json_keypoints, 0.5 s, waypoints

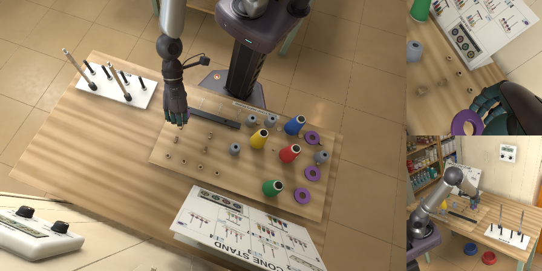R 537 89 123, 2 1 -100, 67 74 2, 50, tips 15 10 125, 21 76 126, 4 75 125, -12 68 122, -28 71 109. Base. Camera 764 361 871, -27 -20 -94, -65 76 2
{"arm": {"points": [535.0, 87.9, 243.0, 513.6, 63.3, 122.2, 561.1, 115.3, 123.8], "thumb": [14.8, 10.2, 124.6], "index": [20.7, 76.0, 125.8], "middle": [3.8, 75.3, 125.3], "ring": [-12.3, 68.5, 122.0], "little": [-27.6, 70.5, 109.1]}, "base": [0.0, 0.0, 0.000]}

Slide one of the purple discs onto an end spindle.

{"arm": {"points": [522.0, -138.5, 256.1, 508.7, -160.8, 135.7, 538.2, -113.5, 136.5], "thumb": [15.7, 26.2, 123.3], "index": [20.3, 66.3, 124.4], "middle": [4.1, 69.6, 124.1], "ring": [-12.4, 68.4, 122.0], "little": [-27.5, 70.3, 109.1]}, "base": [-0.1, 0.1, 0.000]}
